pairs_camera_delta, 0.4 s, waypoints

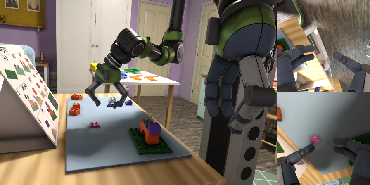R -113 50 686, -8 98 21, 100 8 -1, 43, tips 0 -31 129, 12 29 130, -12 29 130. L 118 42 262, -8 98 20, -10 19 -98, 43, tips 0 31 129, 12 -30 131, -12 -30 130. Base. Camera 278, 7 -98 -21

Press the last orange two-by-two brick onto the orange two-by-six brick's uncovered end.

R: position x=-142 y=-10 z=+95 rotation rx=-1.0 ry=+13.7 rz=+2.9 grip=-1 thumb thumb_x=+0 thumb_y=+0 thumb_z=+0 index index_x=+0 index_y=+0 index_z=+0 middle middle_x=+0 middle_y=+0 middle_z=+0 | L: position x=+0 y=+0 z=+0 thumb thumb_x=+0 thumb_y=+0 thumb_z=+0 index index_x=+0 index_y=+0 index_z=+0 middle middle_x=+0 middle_y=+0 middle_z=+0 | base forward=+0 left=+0 turn_left=+0.0
